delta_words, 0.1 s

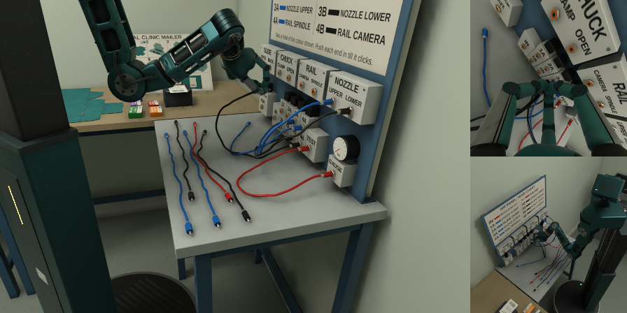R 90 234 915, 66 65 37, 65 -25 -72, 0, tips 0 -11 150, 0 0 145, -10 6 151. Base. Camera 444, 1 46 89, 100 -2 0

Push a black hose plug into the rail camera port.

R right 32 up 18 near 28 tipaway 1 cw 7 tipleft 1 open 10t500518489i488493489m526484479
